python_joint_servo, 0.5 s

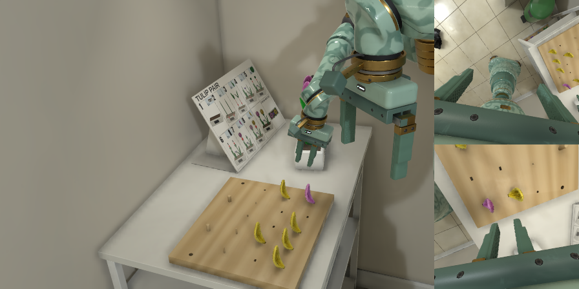R joints 77 94 -102 132 -145 83 -18, 283 -436 154, 11 -16 -98, 63 -75 20, 25. L joints 130 17 -107 83 162 -110 97, 446 64 471, 0 0 -100, 0 -100 0, 110. Torso joints 449. Base. Camera 826 552 817, -25 -85 -47, -94 33 -10
right.servo_j([1.344, 1.645, -1.788, 2.302, -2.529, 1.453, -0.320])
right.gripper.move(0.025)
left.servo_j([2.277, 0.293, -1.865, 1.454, 2.820, -1.921, 1.691])
left.gripper.move(0.110)
torso.move(0.449)
base.move(0.000, 0.000, 0.000)

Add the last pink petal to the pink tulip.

right.servo_j([1.250, 1.523, -1.856, 2.283, -2.638, 1.344, -0.209])
